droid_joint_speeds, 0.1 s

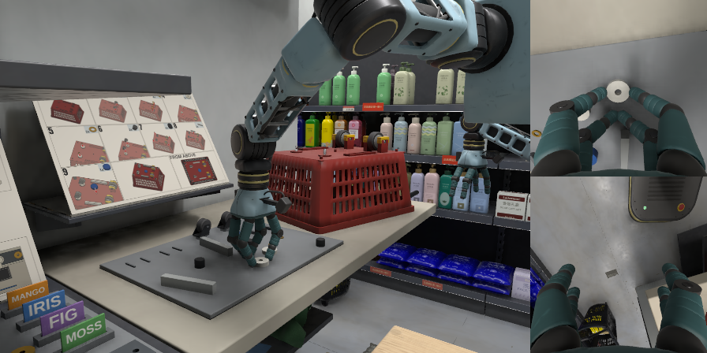R joints -11 15 7 125 18 -115 -87, 334 -301 47, 0 0 -100, 0 100 0, 112, tips 19 -66 131, 19 66 131, -19 66 131, -19 -66 131. L joints 79 105 -116 106 -98 54 105, 270 526 25, 0 0 -100, -21 98 0, 28, tips 19 21 131, 19 -23 131, -19 -7 131, -19 5 130. Torso joints 742. Base. Camera -363 887 303, 84 -51 -17, -52 -85 0

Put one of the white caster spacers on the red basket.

[0.00, 0.00, 0.00, 0.00, 0.00, 0.00, 0.00, 0.00, 0.000, 0.000, 0.000, 0.000, 0.000, 0.000, 0.000, 0.000, 0.000, 0.000, 0.000, 0.000, 0.06, 0.09, 0.35, 0.41, -0.09, 0.45, 0.32, 0.88, 0.000, 0.000, 0.000, 0.000, 0.000, 0.000, 0.000, 0.000, 0.000, 0.000, 0.000, 0.000, 0.000, 0.000, 0.000, 0.00]
